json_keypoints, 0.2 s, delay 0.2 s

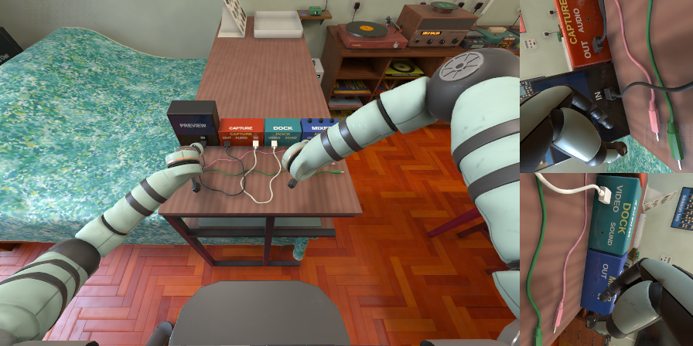R 544 -190 83, 23 -73 -65, 95 30 0, 12, tips 12 22 105, 13 56 105, 5 37 62. L 561 246 63, 38 67 -65, -86 51 2, 12, tips 13 -22 104, 13 -57 105, 6 -37 62. Base. Head 0 49. Camera 115 0 571, 59 0 -81, 0 -100 0
{"right": {"points": [516.3, -102.7, 160.2, 528.3, -194.8, 82.6, 559.0, -185.2, 82.7], "thumb": [12.4, 21.8, 104.9], "index": [12.5, 56.5, 105.4], "middle": [5.2, 36.8, 62.1]}, "left": {"points": [516.0, 165.8, 140.4, 547.3, 253.8, 63.3, 575.0, 237.5, 62.7], "thumb": [12.8, -22.0, 104.4], "index": [12.8, -57.0, 105.3], "middle": [5.6, -36.5, 62.5]}, "base": [0.0, 0.0, 0.000], "head": [-0.002, 0.853]}

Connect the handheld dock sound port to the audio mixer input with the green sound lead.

{"right": {"points": [526.4, -152.9, 144.5, 517.0, -245.8, 67.4, 549.1, -243.4, 67.4], "thumb": [12.1, 22.2, 104.4], "index": [12.3, 56.9, 105.4], "middle": [5.1, 36.9, 62.7]}, "left": {"points": [526.0, 161.9, 138.9, 522.4, 255.7, 62.4, 554.4, 251.1, 62.2], "thumb": [12.9, -22.1, 104.9], "index": [12.7, -56.7, 105.3], "middle": [5.5, -36.6, 62.6]}, "base": [-0.1, 0.0, 0.000]}
